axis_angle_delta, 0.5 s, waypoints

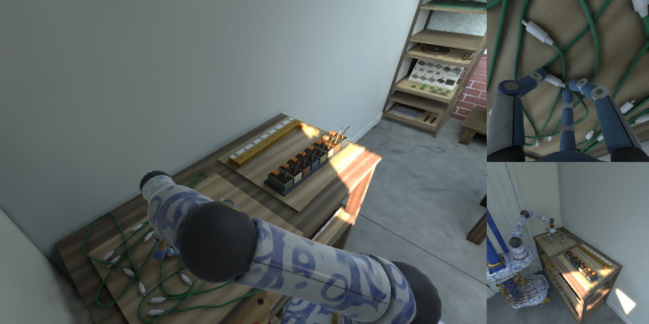R 542 153 871, -3 -1 -100, 98 17 -4, 29, tips 0 -46 150, 9 6 148, -9 5 148. Base. Camera 97 315 1537, 56 -54 -63, -71 -70 -3

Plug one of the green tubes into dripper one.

position: -0.1 -0.1 -0.2; rotation: 0.13 -0.98 0.13 0.2; gripper: 1.0; thumb: 0.0 0.8 -1.2; index: -0.4 -0.3 -0.2; middle: 0.4 -0.2 -0.2
base: 0.0 0.0 0.0
